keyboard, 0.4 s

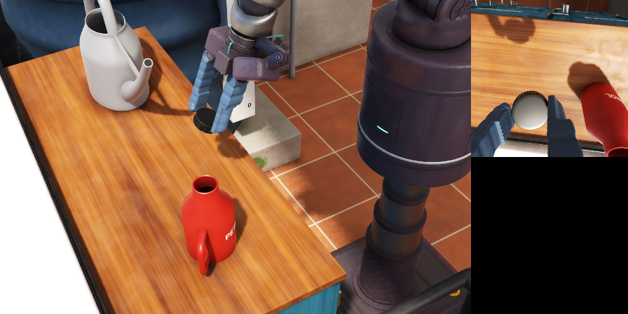R -64 776 921, -31 95 -10, 65 13 -75, 55. Camera 949, -3 69 73, 100 4 0

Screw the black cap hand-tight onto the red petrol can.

> d13 r37 s30 i12 q36 l1 x10
